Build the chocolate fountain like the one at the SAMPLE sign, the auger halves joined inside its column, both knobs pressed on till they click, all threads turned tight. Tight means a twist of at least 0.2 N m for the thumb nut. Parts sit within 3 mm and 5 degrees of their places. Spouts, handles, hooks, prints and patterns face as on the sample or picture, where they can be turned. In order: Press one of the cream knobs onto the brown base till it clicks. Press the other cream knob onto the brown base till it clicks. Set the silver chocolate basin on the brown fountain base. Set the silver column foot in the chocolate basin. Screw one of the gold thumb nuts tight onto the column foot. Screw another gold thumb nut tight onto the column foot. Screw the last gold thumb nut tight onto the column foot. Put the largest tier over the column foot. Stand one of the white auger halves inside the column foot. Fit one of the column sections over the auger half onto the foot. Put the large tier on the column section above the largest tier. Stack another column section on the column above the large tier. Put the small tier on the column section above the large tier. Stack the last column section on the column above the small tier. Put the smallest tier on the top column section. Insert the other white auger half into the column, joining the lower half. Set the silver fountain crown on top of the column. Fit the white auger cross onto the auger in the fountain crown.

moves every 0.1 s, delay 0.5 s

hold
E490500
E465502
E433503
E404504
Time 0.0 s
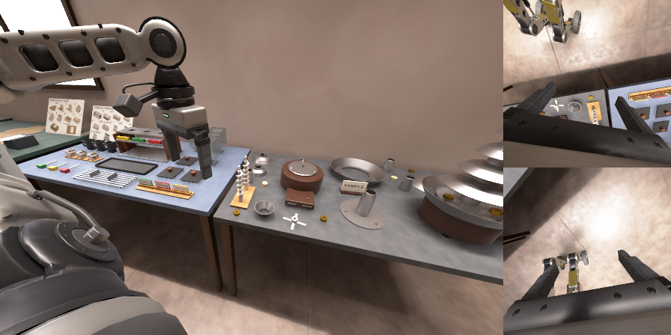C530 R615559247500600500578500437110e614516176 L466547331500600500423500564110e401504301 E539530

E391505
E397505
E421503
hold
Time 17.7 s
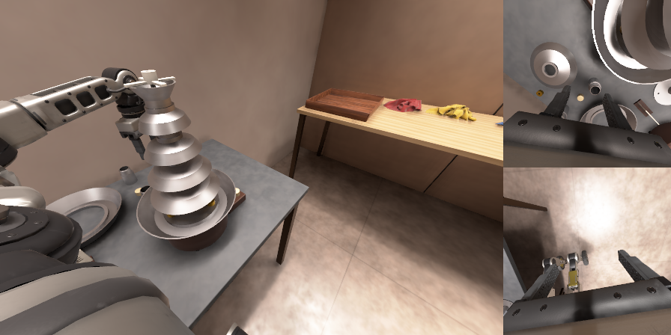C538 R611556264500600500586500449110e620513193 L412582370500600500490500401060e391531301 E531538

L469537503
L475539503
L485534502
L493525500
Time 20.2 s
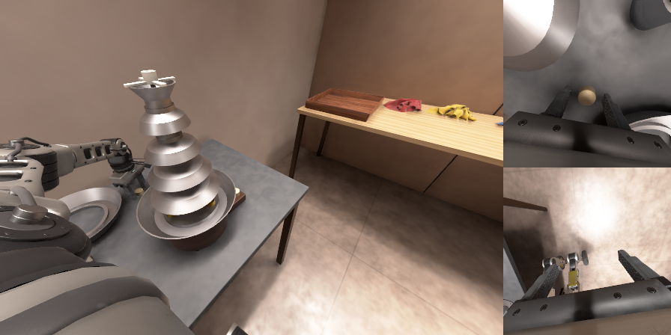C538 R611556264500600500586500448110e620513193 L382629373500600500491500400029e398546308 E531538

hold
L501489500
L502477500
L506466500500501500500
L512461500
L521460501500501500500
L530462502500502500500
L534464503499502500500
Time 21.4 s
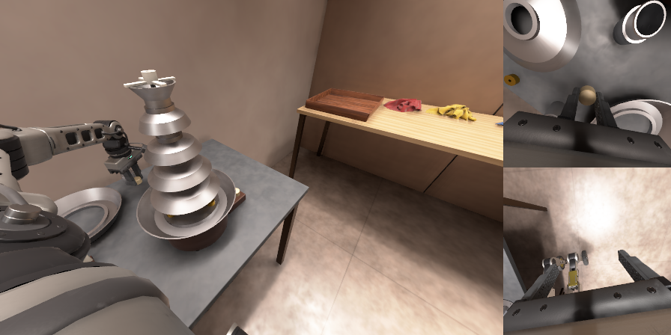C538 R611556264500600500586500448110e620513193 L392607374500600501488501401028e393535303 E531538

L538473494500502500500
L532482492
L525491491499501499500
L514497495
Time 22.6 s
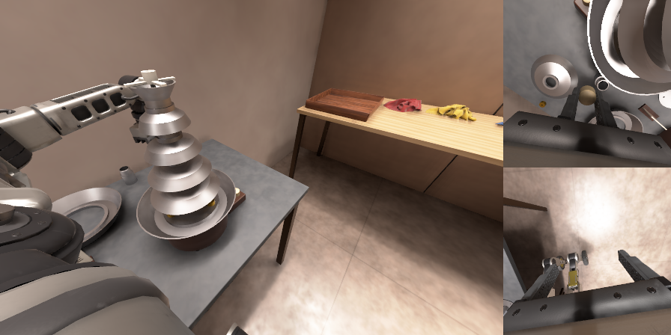C538 R611556264500600500586500449110e620513193 L423582371500600500483500402028e394535305 E531538

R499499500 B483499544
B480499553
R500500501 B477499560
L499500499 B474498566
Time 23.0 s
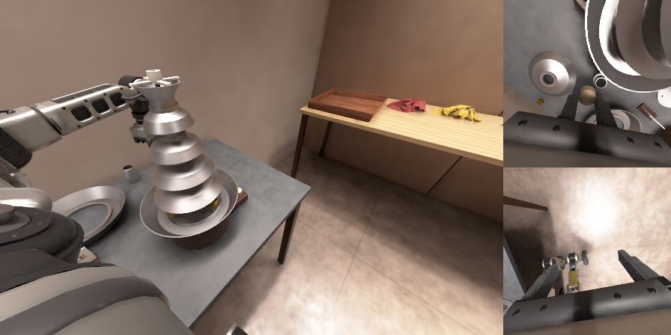C538 R611556264500600500586500449110e620513194 L423582371500600500483500402028e392535303 E531538

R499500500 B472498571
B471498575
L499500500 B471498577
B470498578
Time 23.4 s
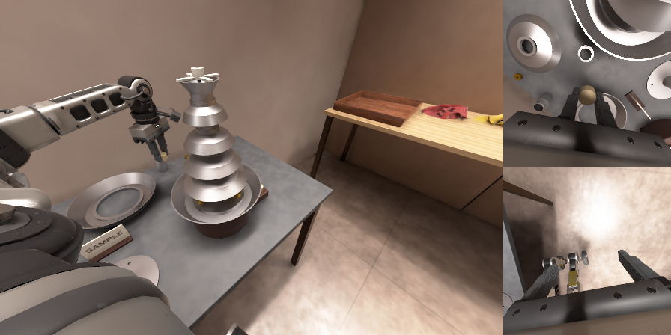C538 R611556264500600500586500448110e620513195 L423582371500600500483500402028e391534301 E531538

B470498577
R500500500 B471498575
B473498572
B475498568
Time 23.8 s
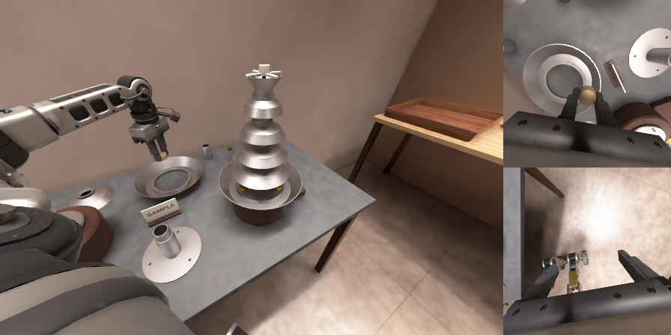C538 R611556264500600500586500448110e620513196 L422582370500600500483500402028e390534300 E531538

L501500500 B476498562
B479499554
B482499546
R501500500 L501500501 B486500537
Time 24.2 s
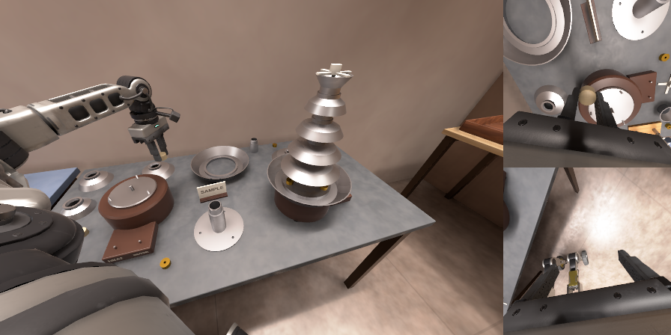C538 R611556264500600500586500448110e620513196 L422582371500600500483500402028e391534300 E531538

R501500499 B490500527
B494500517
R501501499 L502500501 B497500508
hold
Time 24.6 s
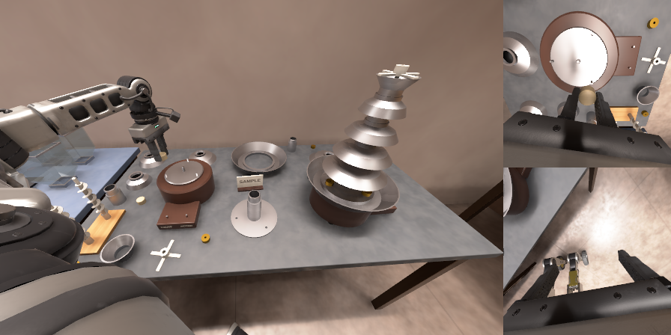C538 R611556264500600500586500448110e620513195 L422582371500600500483500402028e392534302 E531538

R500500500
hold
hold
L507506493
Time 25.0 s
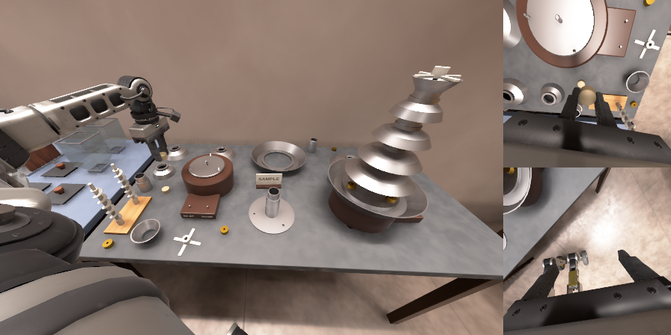C538 R611556264500600500586500448110e620513193 L423582371500600500483500402028e394534305 E531538

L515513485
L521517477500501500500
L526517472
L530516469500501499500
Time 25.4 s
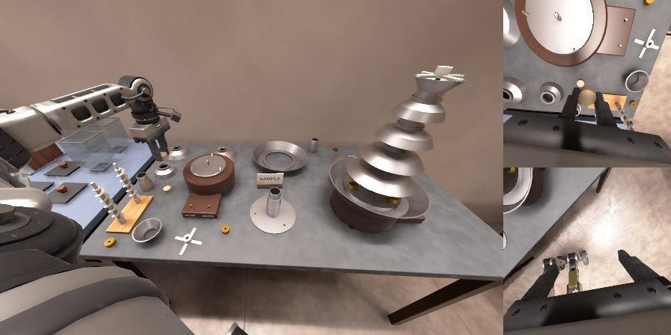C538 R611556264500600500586500448110e620513193 L423582371500600500483500402028e394535305 E531538

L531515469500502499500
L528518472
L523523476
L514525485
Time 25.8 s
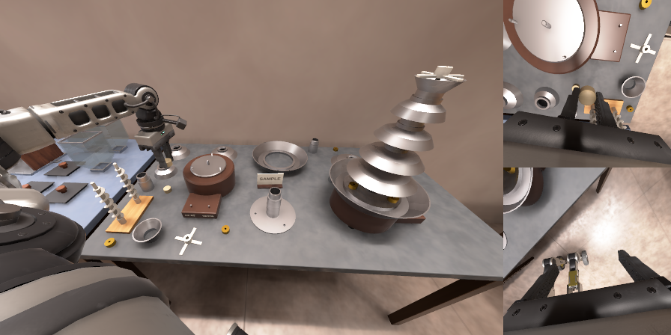C538 R611556264500600500586500448110e620513193 L432589362500600501482501402028e392532301 E531538

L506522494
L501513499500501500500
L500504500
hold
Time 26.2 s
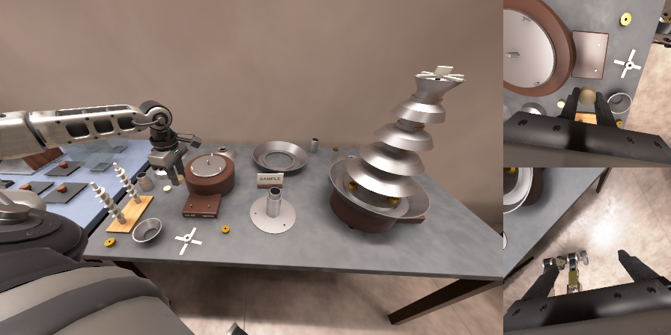C538 R611556264500600500586500448110e620513193 L443596350500600501480501402028e391531301 E531538

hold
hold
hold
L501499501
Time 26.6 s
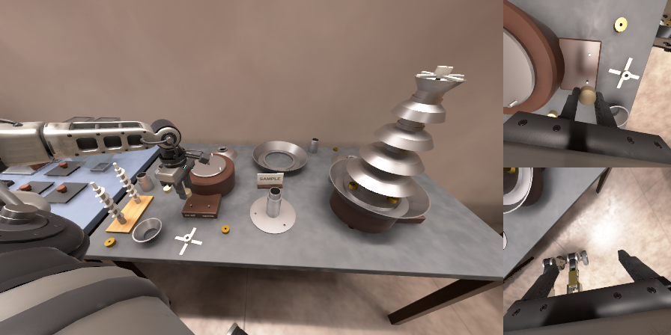C538 R611556264500600500586500449110e620513193 L446604347500600501479501402028e392532302 E531538

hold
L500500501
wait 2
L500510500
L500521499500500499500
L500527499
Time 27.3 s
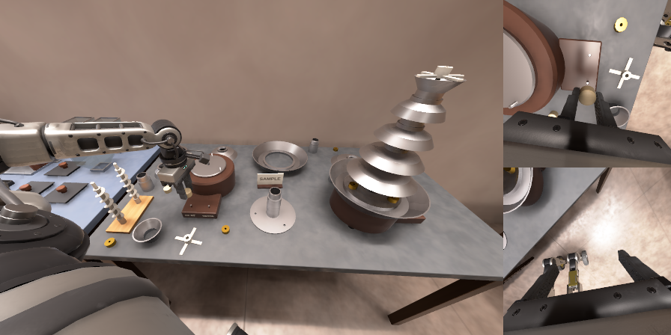C538 R611556264500600500586500448110e620513193 L446603348500600501479501402028e392533302 E531538

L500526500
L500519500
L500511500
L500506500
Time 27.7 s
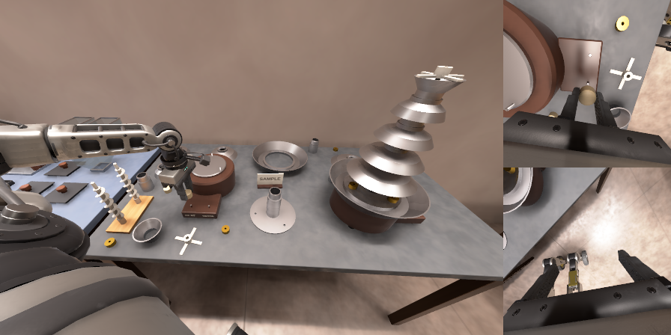C538 R611556264500600500586500448110e620513193 L446608348501600501479501402028e392534302 E531538

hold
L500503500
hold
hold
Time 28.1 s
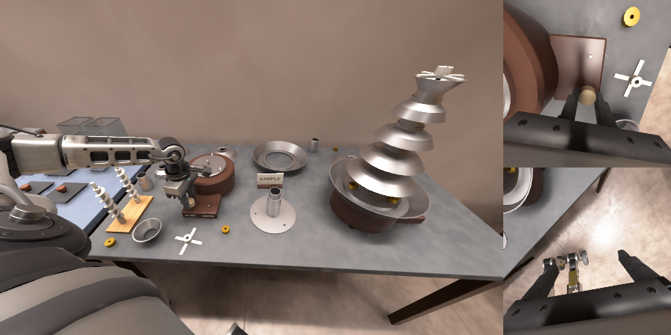C538 R611556264500600500586500448110e620513193 L446616348501600501479501402028e393537304 E531538

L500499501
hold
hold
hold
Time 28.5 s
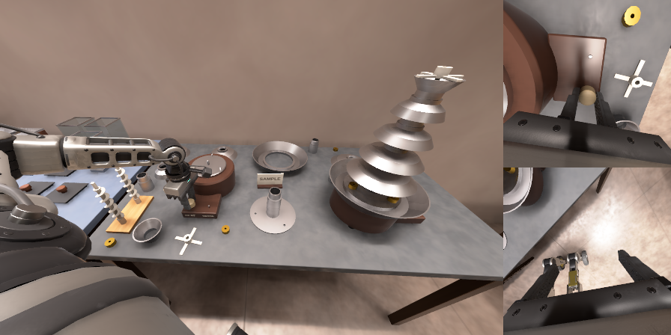C538 R611556264500600500586500449110e620513193 L446617348501600501479501402028e393537304 E531538

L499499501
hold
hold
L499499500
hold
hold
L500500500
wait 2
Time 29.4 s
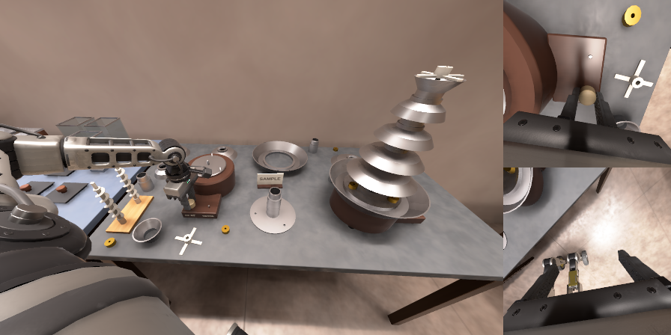C538 R611556264500600500586500448110e620513193 L446617348502600500479501402028e393537304 E531538

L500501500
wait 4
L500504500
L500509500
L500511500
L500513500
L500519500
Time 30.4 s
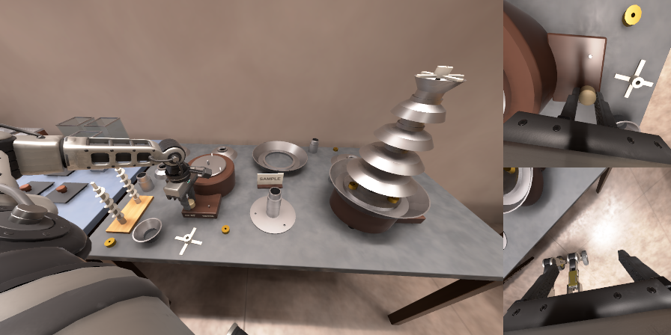C538 R611556264500600500586500448110e620513193 L446617348501600501479501402028e393537304 E531538

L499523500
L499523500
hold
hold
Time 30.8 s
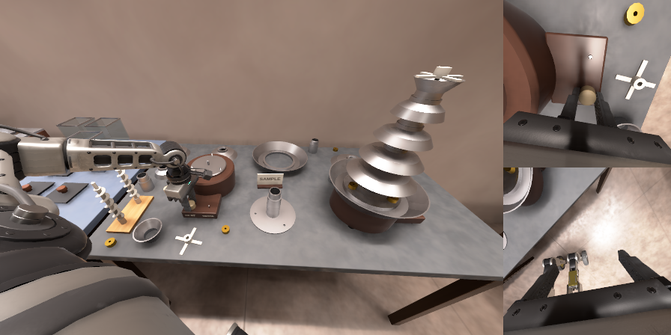C537 R611556264500600500586500449110e620513194 L446619348501600501479502402028e393538305 E531538

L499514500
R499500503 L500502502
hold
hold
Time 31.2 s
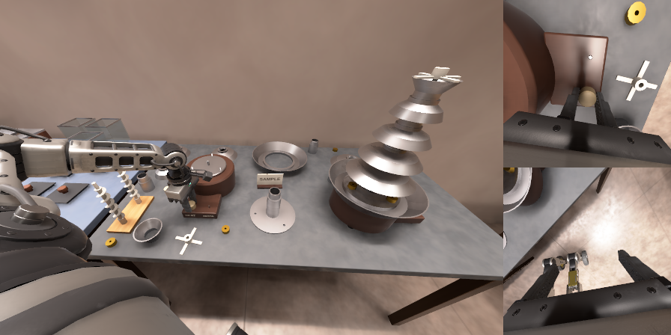C537 R611556264500600500586500448110e620513194 L446620349501600501479502402029e394538305 E531538

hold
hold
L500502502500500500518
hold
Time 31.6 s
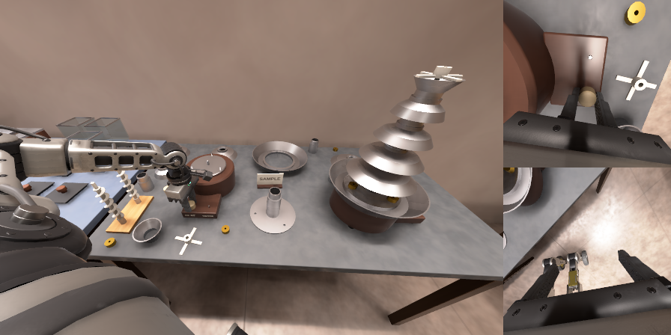C538 R611556264500600500586500449110e620513193 L446620347501600501479501402028e394538304 E531538

hold
hold
hold
hold
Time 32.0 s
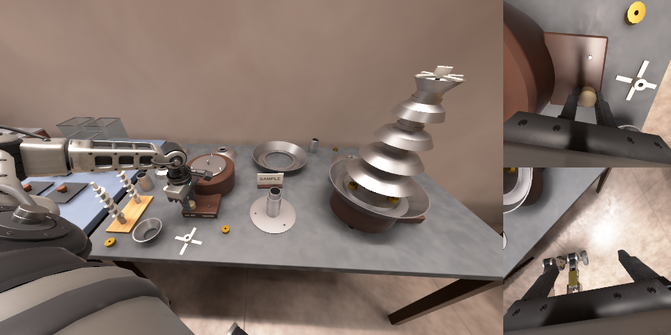C538 R611556264500600500586500448110e620513193 L446620348501600501479501402043e394538304 E531538

L499502500500500500460
L499502500500500500460
L499502500501500500460
L500502502501500500490
L500502502501500499490
L500502502501500499490
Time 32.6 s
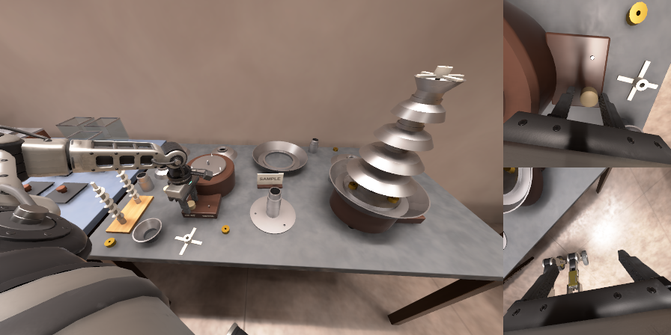C538 R611556264500600500586500449110e620513193 L446620348501600500479501402042e394538305 E531538

hold
hold
hold
hold
hold
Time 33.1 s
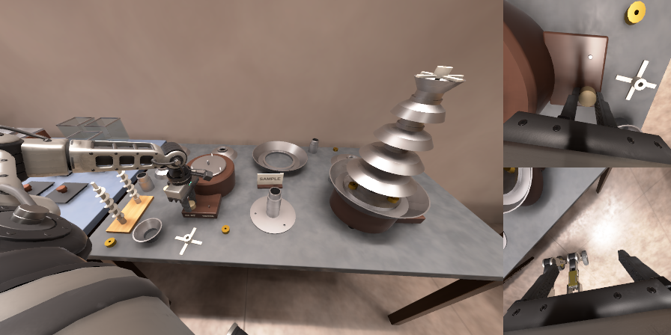C538 R611556264500600500586500448110e620513193 L446620348502600500479500402028e394538304 E531538

hold
L500501502
L500500503
hold
hold
L500500503501500500518
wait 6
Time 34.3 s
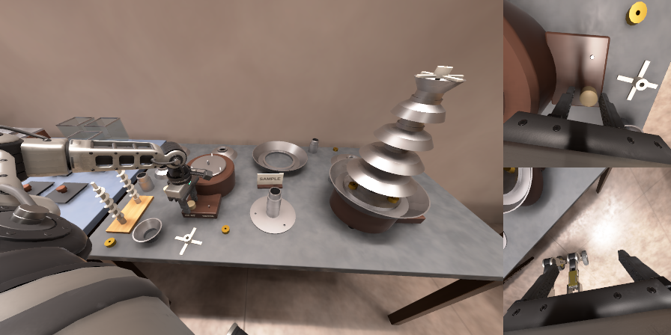C538 R611556264500600500586500448110e620513193 L446620348501600500479501402046e394538304 E531538

hold
L499501499
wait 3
L500489499
L500476499
L499466499500503500500
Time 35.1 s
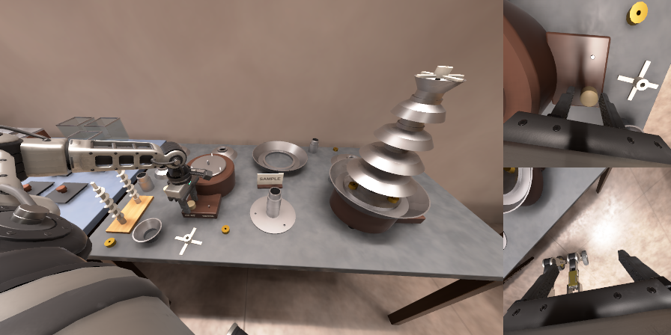C538 R611556264500600500586500449110e620513193 L446620348502600501479501402046e394538304 E531538

L496463498500507500514
L488469500500512500500
L479479503500516500500
L472488512500518500500
L468494521500519501500
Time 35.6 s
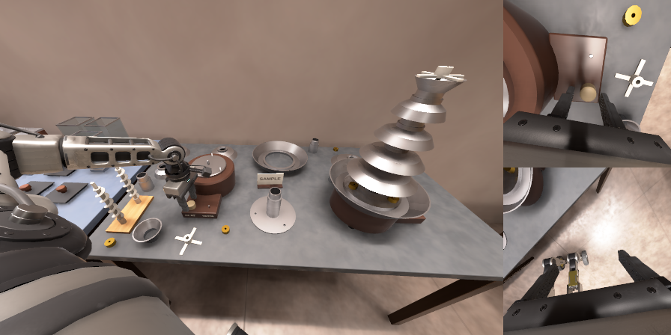C538 R611556264500600500586500448110e620513193 L446613348501600501479501402046e392534302 E531538

L466500529500519501500
L464503535500518501500
L464508538500518501500
L466515537500518501500
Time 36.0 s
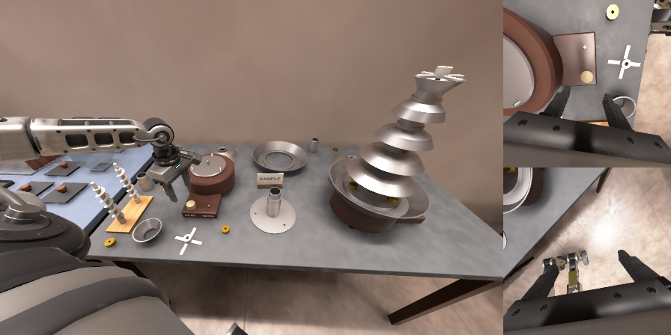C538 R611556264500600500586500448110e620513193 L437600350501600501456501410060e390527298 E531538

L471527532500517501500
L477536526500516501500
L485536517501512501500
L493530508501507501500
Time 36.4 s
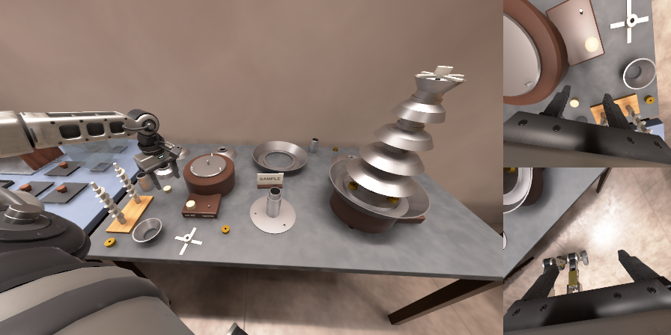C538 R611556264500600500586500448110e620513193 L423601362501600500436501423060e391531300 E531538

L497517503501504501500
hold
L500500500500500500500
hold
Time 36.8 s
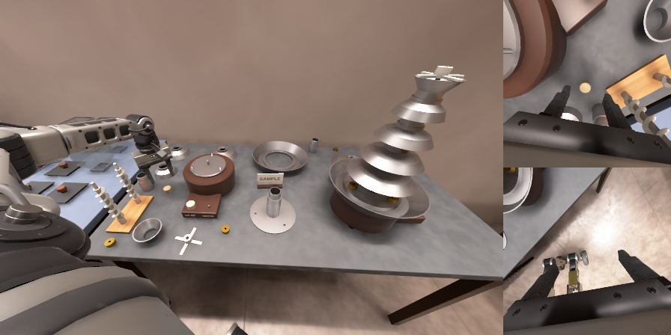C538 R611556264500600500586500449110e620513193 L411615376500600500418500443060e397542307 E531538

L501500500
hold
hold
L501509501
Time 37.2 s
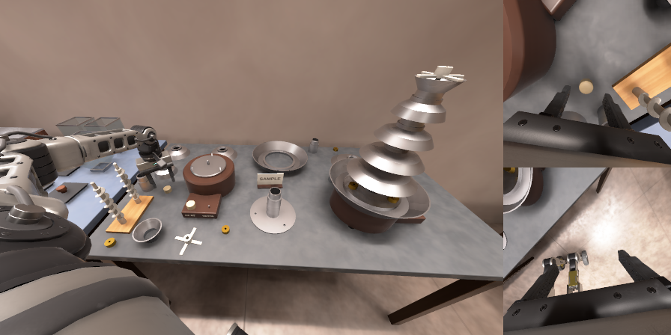C538 R611556264500600500586500448110e620513193 L410619376500600500416500445060e398544308 E531538

L501518501
L500519500
L500515500
L500512500
L501510500
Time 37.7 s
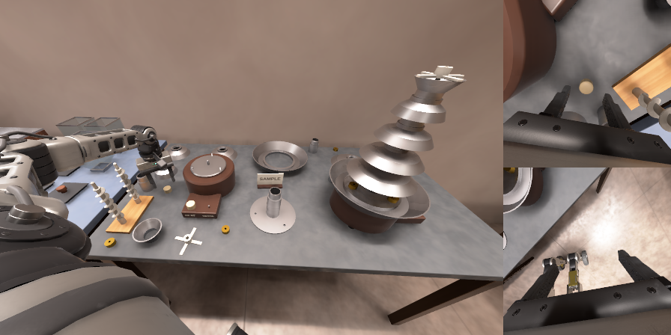C538 R611556264500600500586500448110e620513193 L410620377500600500416500445060e398545309 E531538

hold
L500501500
L499500501500500500460
L500500501500500500460
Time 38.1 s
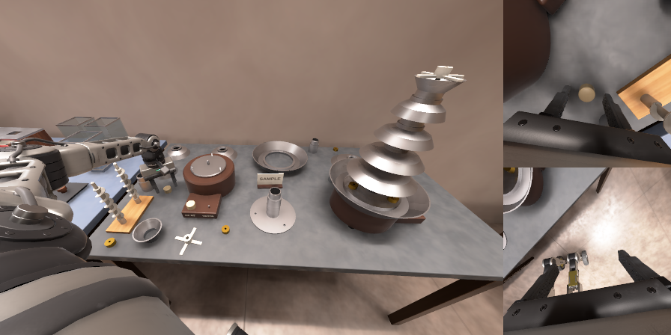C538 R611556264500600500586500449110e620513193 L411628377500600500416500445060e400548310 E531538

L500500500500500500460
L500500500500500500471
hold
hold
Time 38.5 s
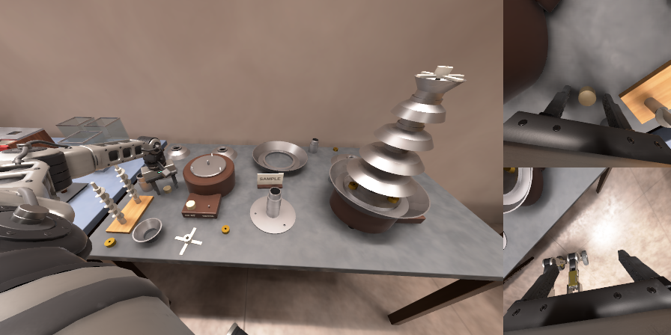C538 R611556264500600500586500449110e620513193 L410629377500600500416500445036e400549310 E531538

L501489499
L503477497
L507467492
L514463486
L523467477
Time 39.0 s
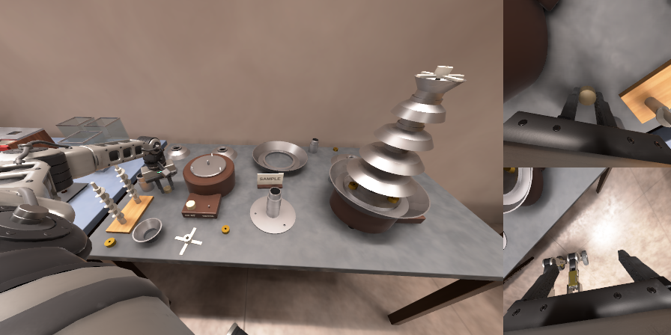C538 R611556264500600500586500448110e620513193 L411629377500600500416500445028e400549310 E531538

L531474470
L535480468
L538484468
L539485469
